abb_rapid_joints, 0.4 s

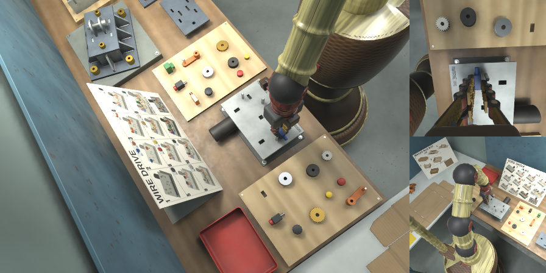R joints -13 11 31 107 0 30 -68, 497 108 78, 0 0 -100, 99 -16 0, 13. Torso joints 266. Camera 776 287 1007, -11 -33 -94, -72 68 -15
MoveAbsJ [-12.9,11.3,31.2,106.7,0.1,30.3,-67.7], vmax, fine, tool0;
g_MoveTo 12.8;
Set_torso [266.4];

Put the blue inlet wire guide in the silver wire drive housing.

MoveAbsJ [-12.9,11.3,31.2,106.7,0.1,30.2,-67.7], vmax, fine, tool0;
g_MoveTo 27.8;
